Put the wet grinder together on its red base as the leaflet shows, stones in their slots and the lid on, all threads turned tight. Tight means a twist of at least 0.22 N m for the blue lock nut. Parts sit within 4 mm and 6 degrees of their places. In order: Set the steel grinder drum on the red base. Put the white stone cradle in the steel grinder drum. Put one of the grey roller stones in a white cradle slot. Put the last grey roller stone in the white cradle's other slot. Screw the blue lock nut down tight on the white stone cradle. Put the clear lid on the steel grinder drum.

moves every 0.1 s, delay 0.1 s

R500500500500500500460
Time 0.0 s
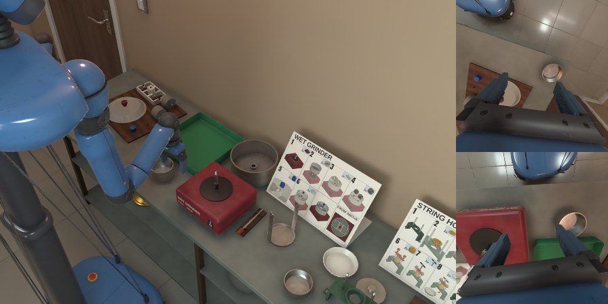C544 R449824569500600500419500558094e412784501 L303805682500600500419500558094e313768606

R504498503500498500460 L497499499501499500500
R511494507500496500460 L493496498504497500500
R522489513500492500500 L484492496506494500500
R532485520500488500460 L473488493507490500500
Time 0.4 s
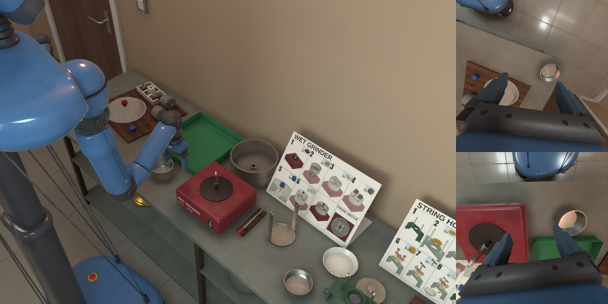C544 R452823572500600500416500554076e413783503 L301804682500600504417498555094e313769605

R539482525500486500463 L465485491507486500500
R542481527500485500500 L461483490508485501500
R542480527500485500500 L460482490508485502500
R542480527500485499500 L460482489508485502500
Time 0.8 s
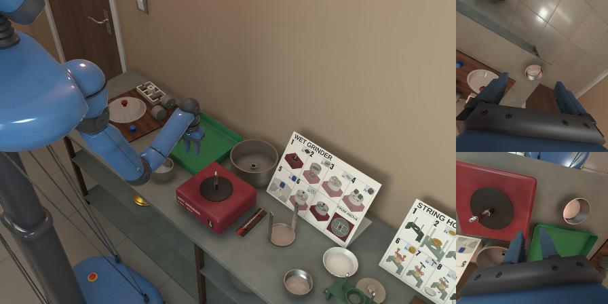C544 R472814584499600500405499532031e428777522 L283796677496598517406491533094e306772598

R542480527500484499500 L461482489507485502500
R542480526500484500500 L464484490506486502500
R543480526501485500500 L472488493504489501500
R542480527501485499500 L481492495502493501500
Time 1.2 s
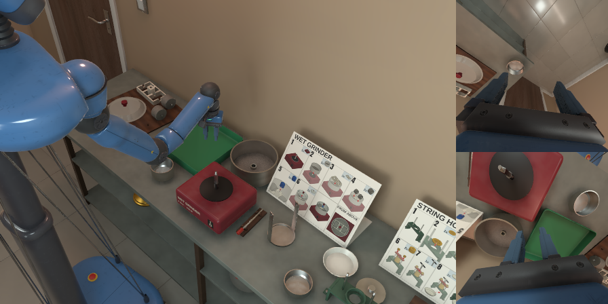C544 R489806595499600500401499511031e439768533 L269789673490596524402486514094e303773596

R539482525500486499500 L489495497501496501500
R533485522500488499500
R524491516501491500500
R514499509501495500500
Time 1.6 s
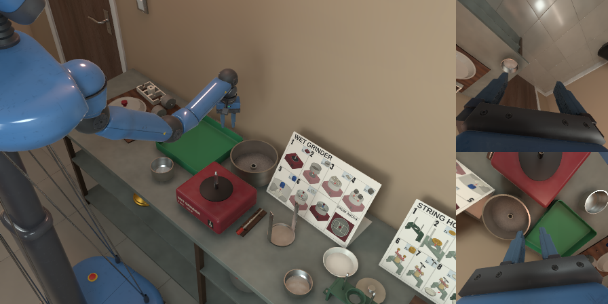C544 R506799606499600500401499489031e454750546 L265788673488596525401486509094e301773596

R506503503500498499500
hold
hold
hold
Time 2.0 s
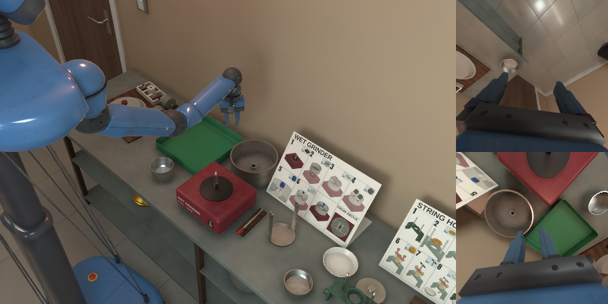C544 R508799607500600500401500487031e455748547 L265788672488596525401486509094e301773596

hold
R500502500 L500501500
R500506500e500506500 L500506500e500506500
R500511500e500513500 L500512499e500513501
R500517500e500519500 L500517499e500518501
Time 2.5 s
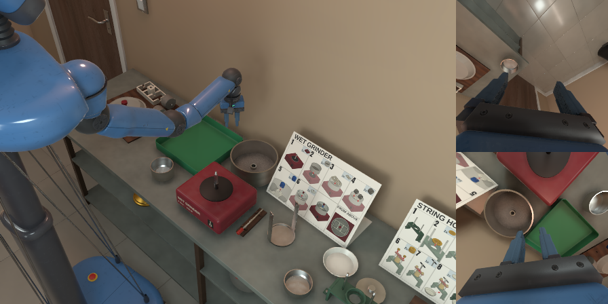C544 R508802607500600500401500488031e455751547 L265790672488596525401486509094e301775596

R500521500e500521499 L500521500e500520500
R500526500e500521499 L500526500e501522498
R500525500e500521499 L500525500e501521498
R500521500e500521499 L500521500e500520500
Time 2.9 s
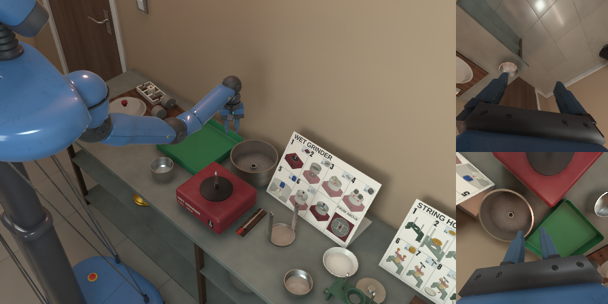C544 R508811607500600500401500488031e455758547 L265799672488596525401486509094e301783595

R500519500e500521500 L500519500e500520501
R500519500e500521500 L500519500e500520501
R500520500e500521500 L500520500e500520500
R500520500e500521499 L500520500e500520500
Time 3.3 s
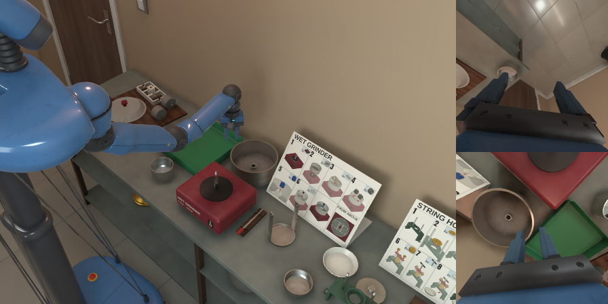C544 R508821607500600500401500488031e455769547 L265810672488596525401486509094e301794595

R500520500e500521499 L500520499e500520500
R500519499e500521499 L500519499e500520500
R500520499e500520499 L500520500e500520500
R500519500e500520500 L500519500e500519501
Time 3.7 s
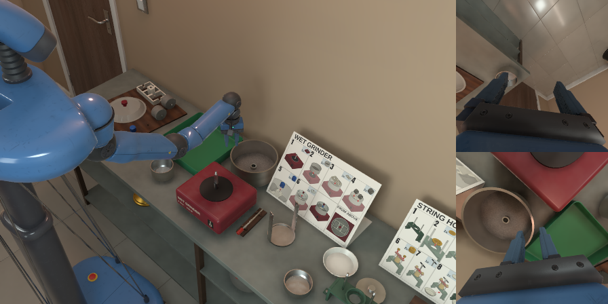C544 R508830607500600500401500488031e455779547 L265819672488596525401486509094e301803595

R500519500e500520500 L500519500e499520501
R500519500e500521500 L500519500e499520501
R500519500e500521500 L500519499e499520501
R500515500e500520500 L500515499e499519502
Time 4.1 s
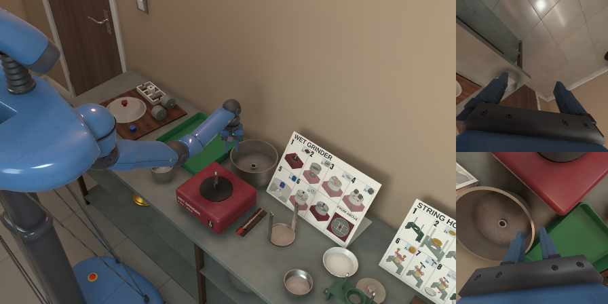C544 R508839607500600500401500488031e455788547 L265828672488596525401486509094e301813595

R500509500e500515500 L500509500e499513503
hold
hold
hold
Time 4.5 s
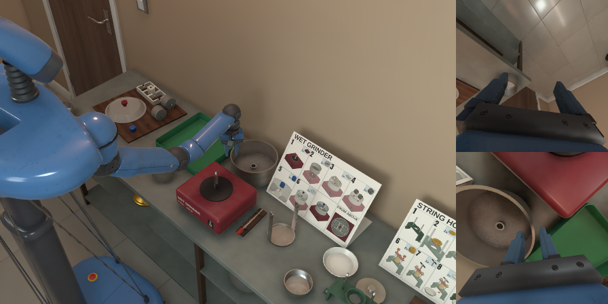C544 R508843607500600500401500488031e455792547 L265831673488596525401486509094e301816596

hold
hold
R499509499
R499518499
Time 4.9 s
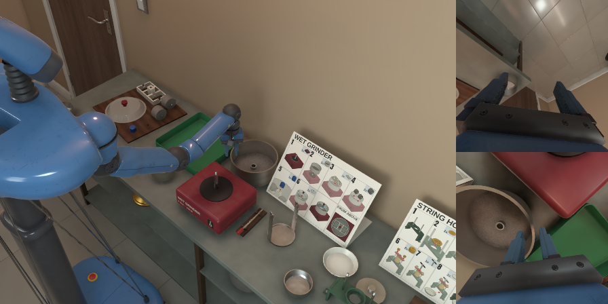C544 R508843607500600500401500488031e455792547 L265831672488596525401486509094e301816596

R499528499
R500535499
R500536499501499501500
R500532500
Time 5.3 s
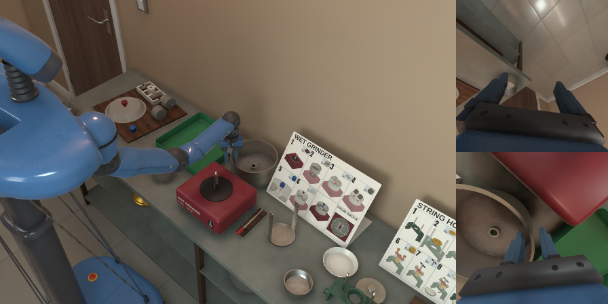C544 R507855606500600499401500488031e455792547 L265831672488596525401486509094e301816596

R500524500
R500515500500500499468
R500507500
hold
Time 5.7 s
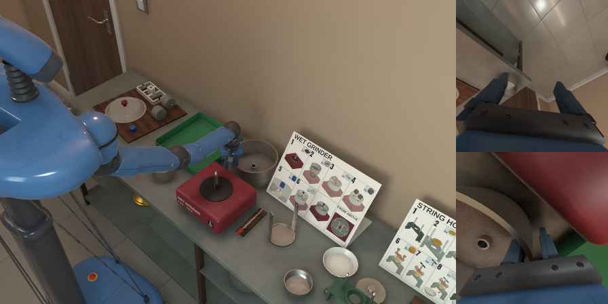C544 R507866606500600500401500487030e456790548 L265831672488596525401486509094e301816596

R500500500
hold
hold
hold
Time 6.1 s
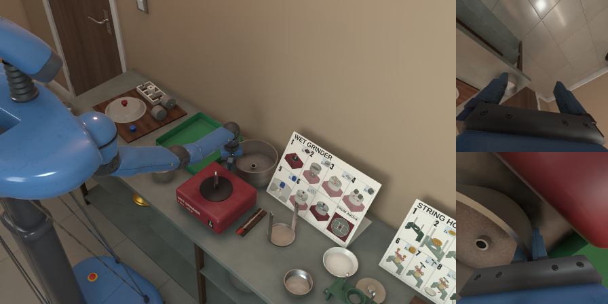C544 R507866606500600500401500485008e456790548 L265831672488596525401486509094e301816596

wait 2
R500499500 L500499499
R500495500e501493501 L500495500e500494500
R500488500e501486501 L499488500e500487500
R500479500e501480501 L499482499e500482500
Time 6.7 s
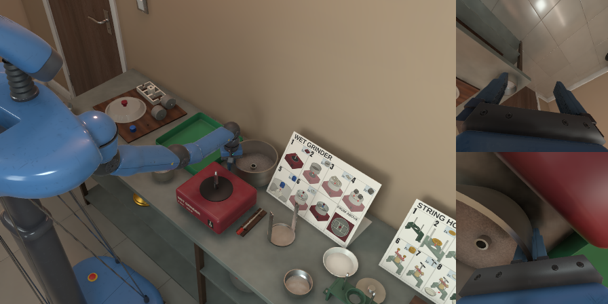C544 R507865606498600500401498486008e456787548 L265828673488596525401485509094e301813596

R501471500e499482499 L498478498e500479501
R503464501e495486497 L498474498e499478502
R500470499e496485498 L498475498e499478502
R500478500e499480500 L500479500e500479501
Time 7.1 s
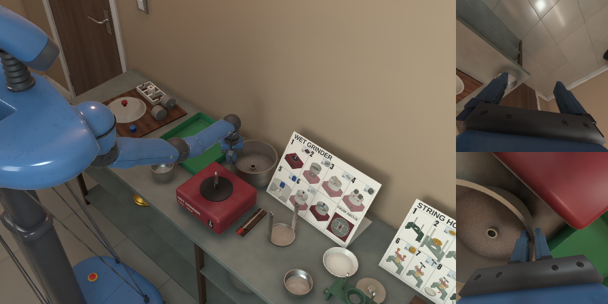C544 R507854606500600500401500487015e456781547 L265819672488596525401486509094e300806596

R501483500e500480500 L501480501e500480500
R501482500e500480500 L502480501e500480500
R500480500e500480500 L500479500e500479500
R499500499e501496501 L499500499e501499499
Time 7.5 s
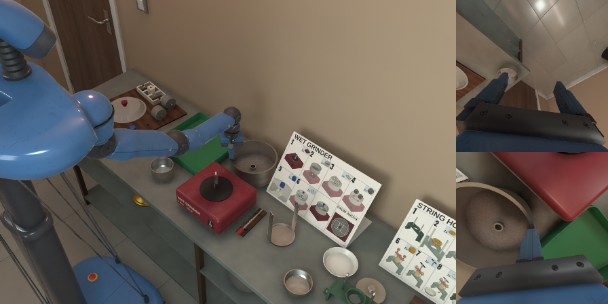C544 R508845606500600500401500487000e456772547 L265810673488596525401485509094e300797596

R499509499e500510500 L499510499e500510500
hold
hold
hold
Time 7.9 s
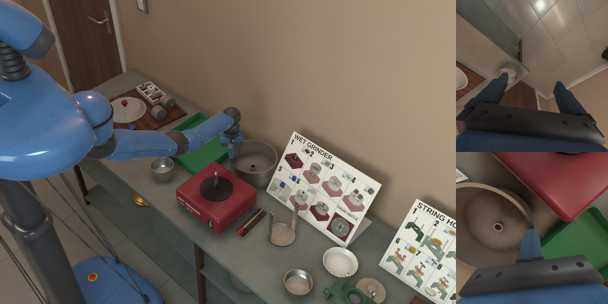C544 R507846606500600500401500487000e456772547 L265811672488596525401486509094e300797596

R500500499500500500532
hold
hold
hold
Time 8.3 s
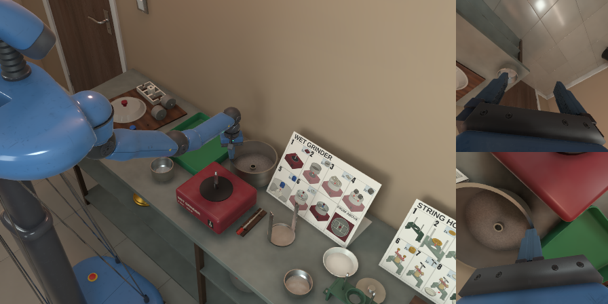C544 R507847606500600500401500487013e456772547 L265811672488596525401486509094e300797596

hold
hold
R500499500
hold
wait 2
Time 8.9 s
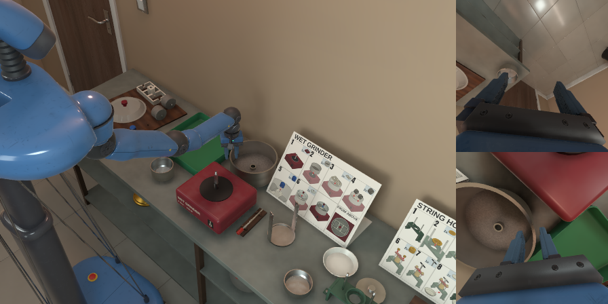C544 R507846606500600500401500487032e456772547 L265811672488596525401486509094e300797596

R500501500 L500501500
R500506500e500507500 L500506500e500507500
R500514500e500516500 L500514500e500515500
R500521500e500520500 L500521500e500520500
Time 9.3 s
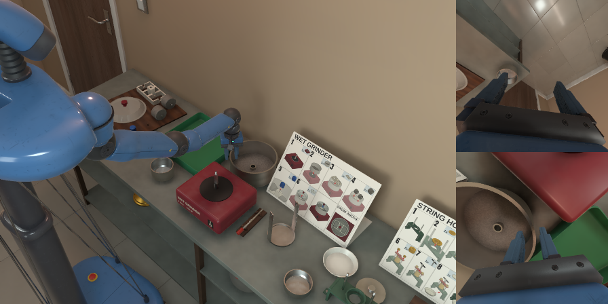C544 R507850606500600500401500487032e456775547 L265815672488596525401486509094e301800596

R500525500e501519501 L500524500e501522498
R500524500e501518501 L500524500e501521498
R500520500e500519500 L500520500e500520499
R500515500e499521499 L500515499e499519502
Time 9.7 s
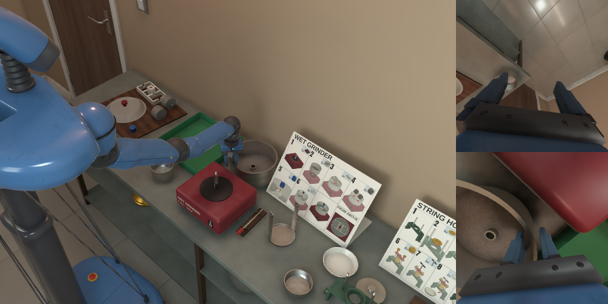C544 R507860606500600500401500487032e456784548 L265825673488596525401486509094e301810596

R500508500e499518498 L499508499e498514503
Re499508499
L500499500
hold
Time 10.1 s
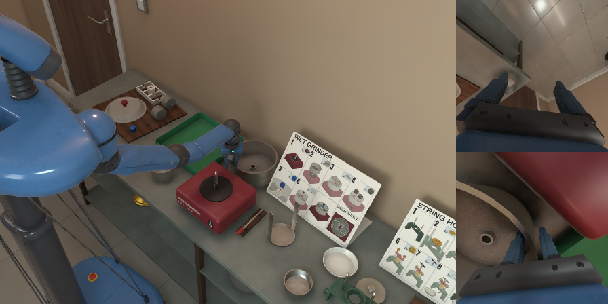C544 R508862607500600500401500487032e456789547 L265827672488596525401486509094e300813596

hold
R499504498
R498508498
R498509498500501500500
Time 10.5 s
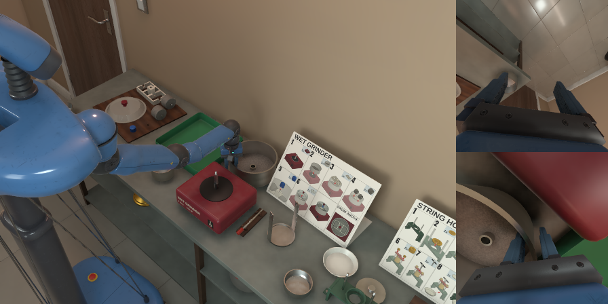C544 R507864606500600500401500487032e456789547 L265827672488596525401486509094e300813596

R499506498
R499503499
hold
R500500500
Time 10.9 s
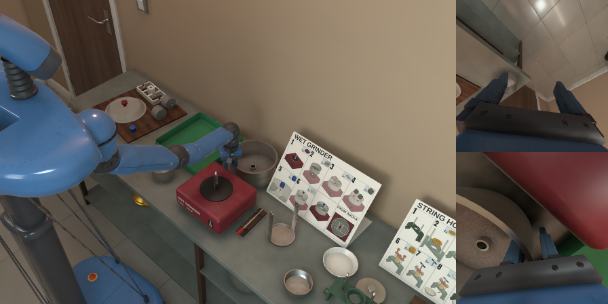C544 R507866606500600500401500488032e455789547 L265827672488596525401486509094e300813596

R500500500500500500468
hold
hold
hold
hold
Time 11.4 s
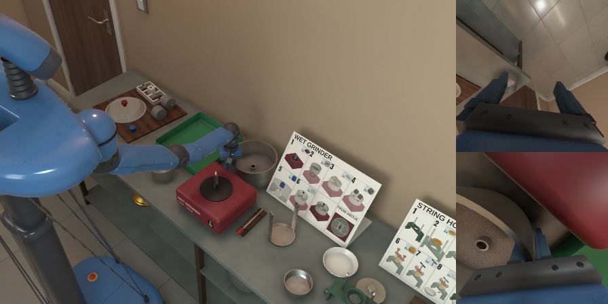C544 R507866606500600500401500488009e456789547 L265827672488596525401486509094e300813596

hold
R500499499
R500496499
R500492499
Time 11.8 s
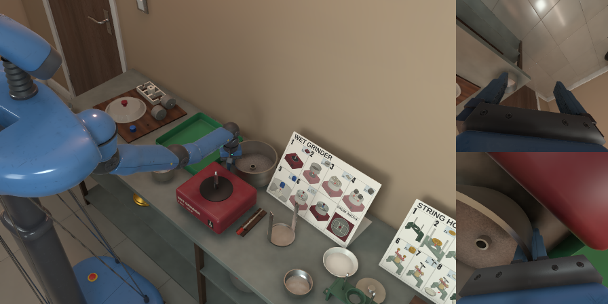C544 R507866606500600500401500486008e455789547 L265827672488596525401486509094e300813596

R500486499
R500480499
R501475500
R503473502
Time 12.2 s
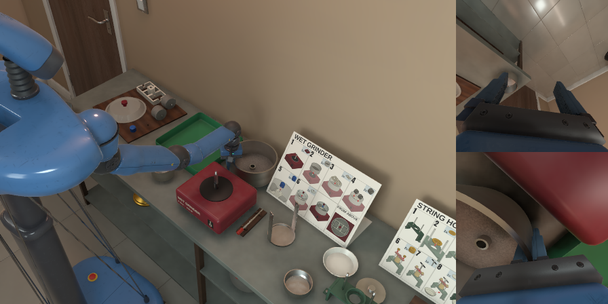C544 R506864605495600499401495487008e456789546 L266827673488596525401485509094e300813596

R503477502
R503476502
hold
hold
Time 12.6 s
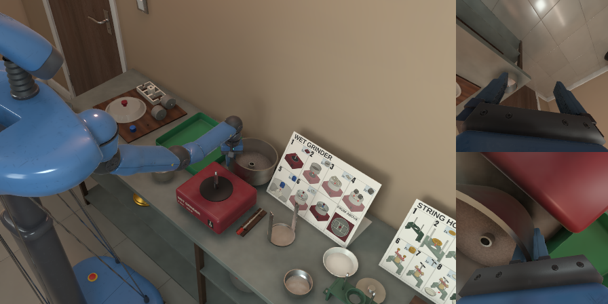C544 R506855605494600499401494488011e456789546 L265827673488596525401485509094e300813596

R501494500
hold
R502492501501500491500
hold
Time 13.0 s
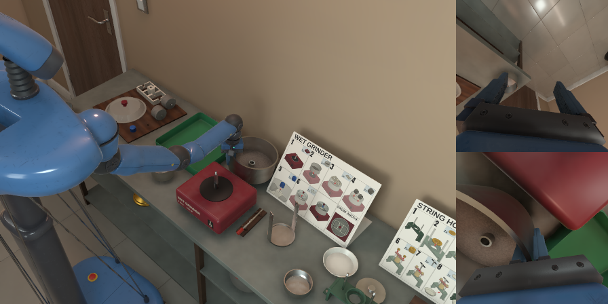C544 R506855605494600499401494488011e455790546 L266827673488596525401485509094e300813596

hold
hold
R502490501501500492500e496501498 L498496499e500496500
R502484501e496496498 L498491499e500491500
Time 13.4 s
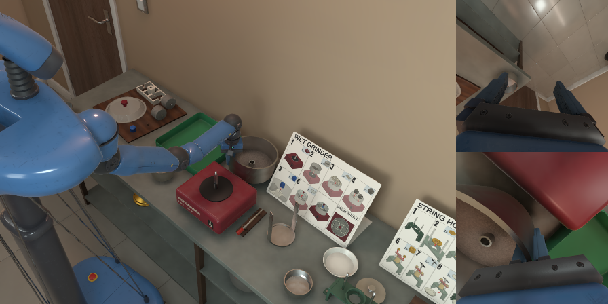C544 R506855605496600499401496488011e455790546 L265827673488596525401485509094e300813596

R501478500e496491498 L498485498e500486500
R500473500502500491500e496487498 L498480498e500481500
R500468500e496483498 L497475498e499478501
R501464500e497482499 L497472498e499477502
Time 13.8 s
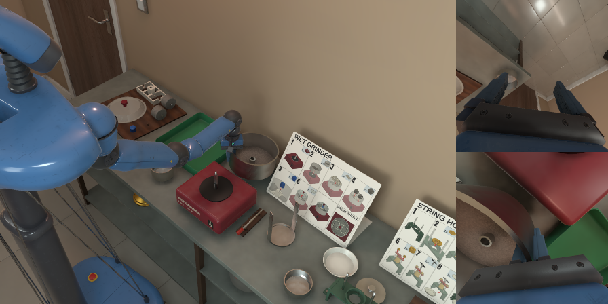C544 R507847606498600499401498488011e454782546 L266819673488596525401485509094e300804596

R501466499501499492500e498481499 L498473499e499477502
R500470499e498481499 L498476499e499478501
R499472500e499481499 L498478499e500479500
R500471500e499481499 L497478499e500479500
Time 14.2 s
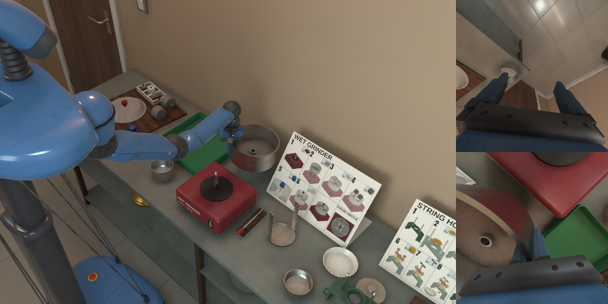C544 R507836605498600499401498487011e454772546 L266807673488596525401485509094e300793597

R500471500502500492500e499481499 L497478498e500479500
R500471499e499481499 L498478498e500479500
R500471499e499481499 L498479498e500479500
R500470499e499480499 L497478498e500479500
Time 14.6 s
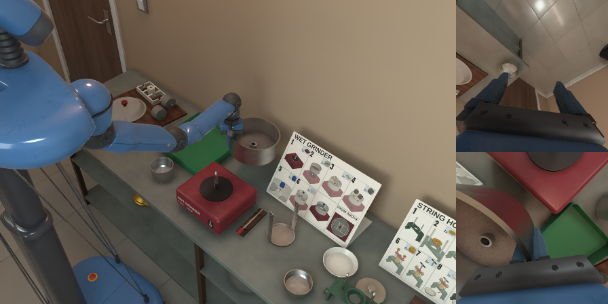C544 R507826606499600499401498487011e454762546 L266798673488596525401485509094e300783597

R500470500e499480499 L497477498e500478500
R500472500e499480499 L498478499e500479500
R500475500e499480499 L498482499e501480499
R500480499e500485499 L498488498e501484498
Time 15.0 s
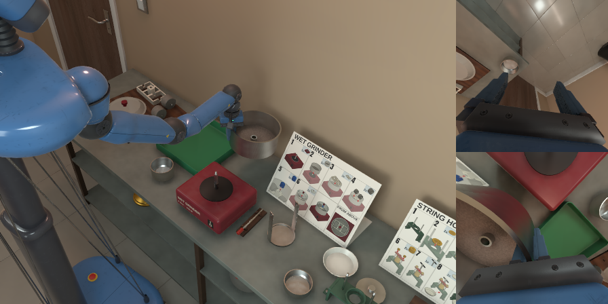C544 R507817606499600499401499487011e454754546 L266789673488596525401485509094e300776597

R499486499e499494499 L497493498e500493500
Le499500501
hold
L498499499
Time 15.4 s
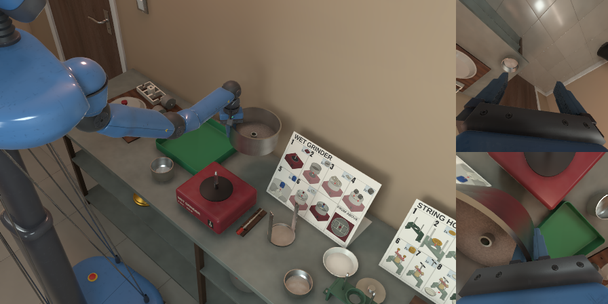C544 R506814605500600500401500488011e453751545 L265786673488596525401485509094e300772596

hold
hold
R501493499501501493500
R500492498501503493500
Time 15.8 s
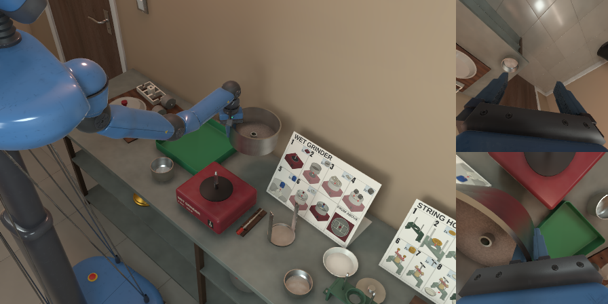C544 R506814605499600500401499488011e453751545 L266786673488596525401485509094e300772596

R499491497501505493500
R498491497501507493500
R497491496501508493500
R496491495501510493500
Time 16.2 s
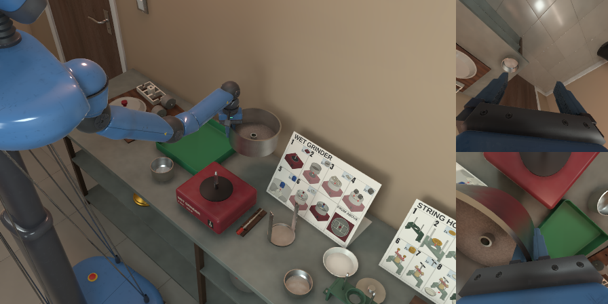C544 R506813604500600500400500497011e452754543 L266786673488596525401485509094e300772596

R495491493501513493500
R494490492500515493500
R494490491500516493500
R494489491500516493500
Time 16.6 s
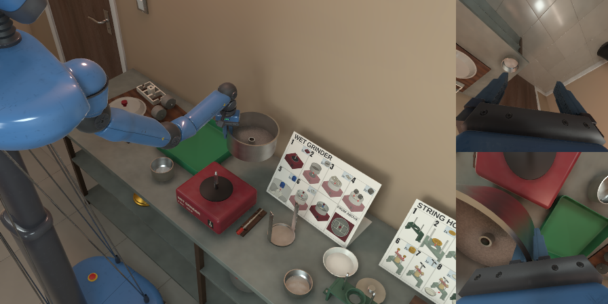C544 R504813602501600501401501516011e450757541 L266786673488596525401485509094e300772596

R494490491499517494500
R494490491499517494500
R494490490499516493500
R493490490498516493500
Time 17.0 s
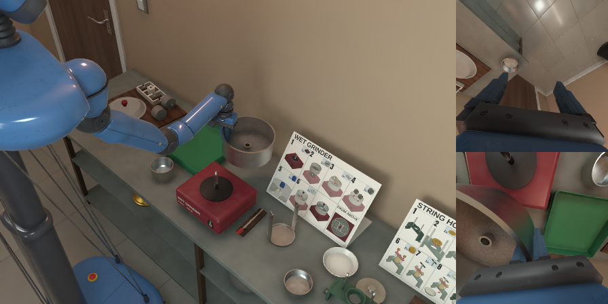C544 R501812598503600502411502546011e446763536 L266786673488596525401485509094e300772596

R493489490497516494500
R493490490497516494500
R493491490497516494500
R493490490496517495500
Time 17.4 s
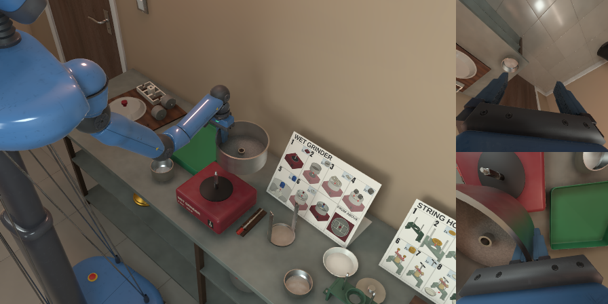C544 R498811594504600501427502568011e443766533 L266786673488596525401485509094e300772596

R493490490496516495500
R492490489496516495500
R492490490496516495500
R493491489496516495500
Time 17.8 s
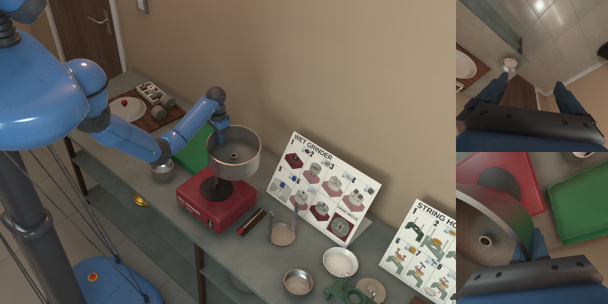C544 R495809590505600501448502586011e440769530 L266786673488596525401485509094e300772596

R493491490497516495500
R493491490497516496500
R493491490497515496500
R494491490496513497500
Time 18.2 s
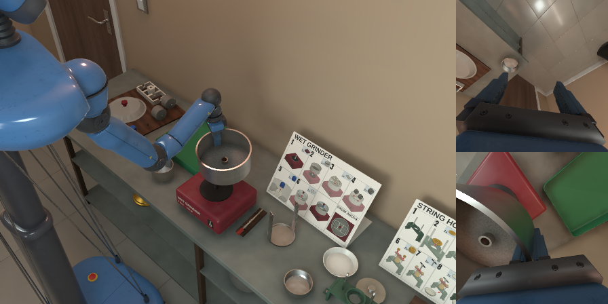C544 R492808587508600502470500595011e437771527 L265786673488596525401485509094e300772596

R494494492494510499500
R495499493492507500500
R496502495491504501500
R497500497492501501500
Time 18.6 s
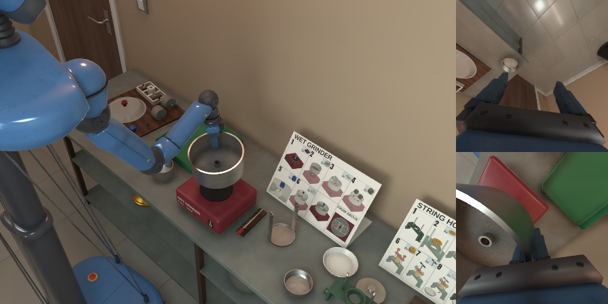C544 R490809584508600501487500599011e435773525 L265786672488596525401485509094e300772596

R498497497490499502500
R499495497489499502500
hold
R498493498493500500500
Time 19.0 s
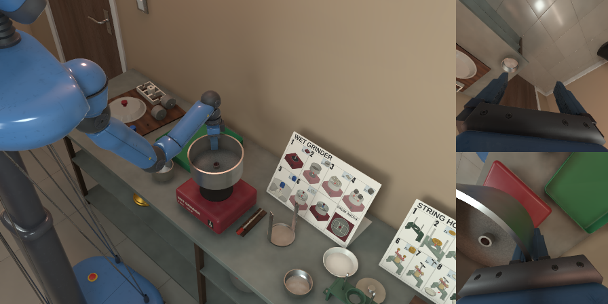C544 R490811584504600496488505599011e437771527 L265786673488596525401485509094e300772596

R497493497492500501500
hold
R499493497493500500500
R498498497493500500500
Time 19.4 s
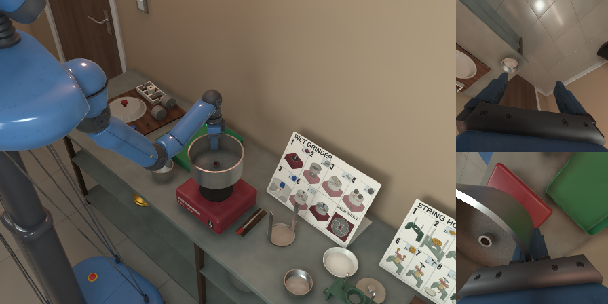C544 R490811584502600494488506599011e438771528 L265786673488596525401485509094e300772596

R497504496492500500500
R497509496
R497511497
R498513498
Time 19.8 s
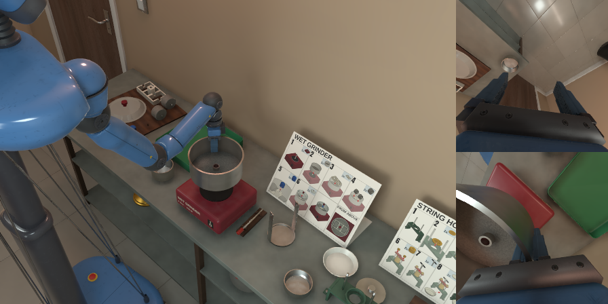C544 R490815584501600492487508599011e438771528 L265786673488596525401485509094e300772596

R498513498
R498513497
R499512497
R499512497
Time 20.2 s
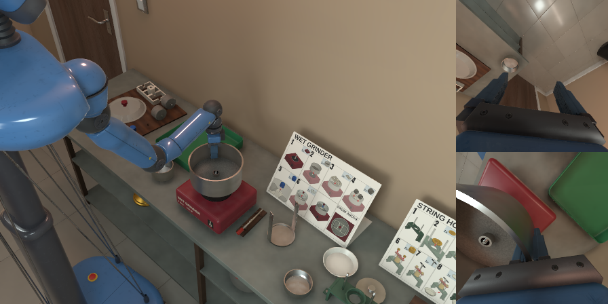C544 R489825584501600493487507599011e437772527 L265786673488596525401485509094e300772596

R499512498
R498512498
R498511498
R498508497
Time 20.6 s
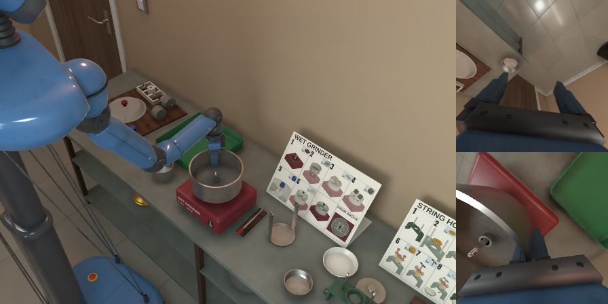C544 R489835584501600493487507599011e437772527 L265786673488596525401485509094e300772596

R499505497
R499502497
R499500497
R498497497
